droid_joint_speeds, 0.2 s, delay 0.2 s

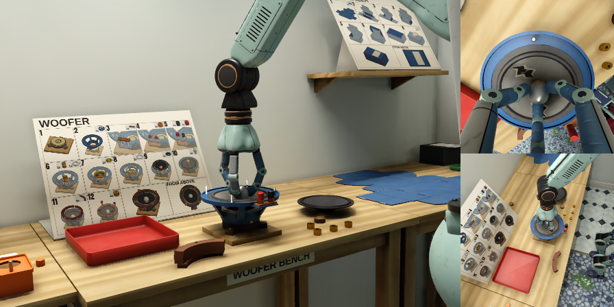R joints -17 34 101 -4 37 -169, 472 146 98, 1 0 -100, -99 -15 -1, 25, tips 0 -20 146, 21 10 147, -16 10 146. Torso joints 280. Base. Camera -349 746 321, 81 -57 -14, -58 -82 -3

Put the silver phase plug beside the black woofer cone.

[0.06, -0.29, -0.15, 0.03, 0.48, 0.60, 0.93, 0.000, 0.000, 0.000, -0.008, 0.001, -0.002, 0.004, -0.007, -0.001, 0.000, 0.000, 0.000, 0.00]
